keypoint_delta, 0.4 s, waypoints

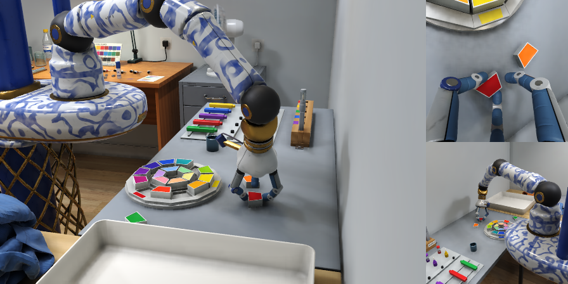R 91 447 878, 2 92 39, 89 -19 40, 34, tips 0 -26 146, 21 12 145, -22 13 146. Base. Camera 1253, 0 35 94, 100 1 0

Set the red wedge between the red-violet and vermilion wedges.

R489465502511497504481503495t500504500i499499500m503497499 B500500500
